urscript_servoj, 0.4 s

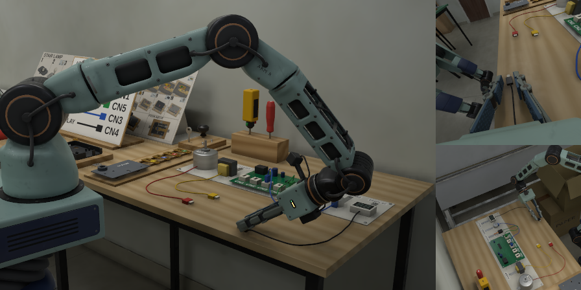R joints 32 65 -3 75 34 88 22, 455 -106 27, -23 79 -57, 96 29 0, 27. Torso joints 343. Base. Camera -273 -865 496, 62 74 -27, 77 -64 1
servoj([0.5589, 1.1414, -0.0469, 1.3164, 0.5888, 1.5418, 0.3917])
rq_move(204)
set_torso([0.343])
set_base([0.000, 0.000, 0.0000])

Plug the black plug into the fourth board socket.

servoj([0.5592, 1.1456, -0.0468, 1.3160, 0.5893, 1.5363, 0.3895])
